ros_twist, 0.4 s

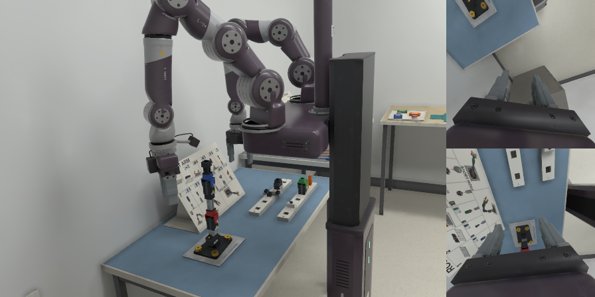R 315 -135 286, -1 0 -100, -100 0 1, 74. L 236 413 372, 0 -1 -100, -78 62 -1, 48. Base. Camera -364 1106 762, 50 -82 -29, -86 -50 -8

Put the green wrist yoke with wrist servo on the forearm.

right_twist: {linear: {x: -0.059, y: -0.208, z: -0.098}, angular: {x: 0.01, y: 0.00, z: 0.00}}
right_gripper: {position: 0.074}
left_twist: {linear: {x: -0.001, y: 0.000, z: 0.000}, angular: {x: 0.00, y: 0.00, z: 0.00}}
left_gripper: {position: 0.048}
cmd_vel: {linear: {x: 0.000, y: 0.000}, angular: {z: 0.000}}
